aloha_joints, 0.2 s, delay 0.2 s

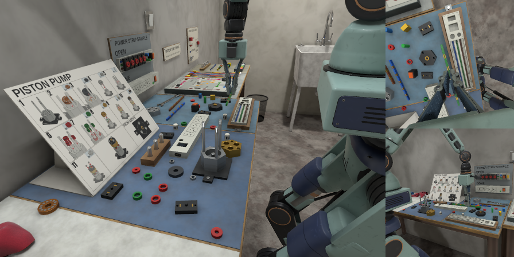R joints 24 37 -16 114 20 31 28, 381 -271 107, 0 0 -100, -99 -13 0, 5. Torso joints 362. Base. Camera 158 589 368, 37 -82 -44, -92 -40 -3
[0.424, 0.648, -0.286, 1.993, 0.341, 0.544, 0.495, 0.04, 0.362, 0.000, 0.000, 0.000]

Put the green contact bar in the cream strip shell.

[0.545, 0.696, -0.234, 2.075, 0.375, 0.412, 0.372, 0.00, 0.362, 0.000, 0.000, 0.000]
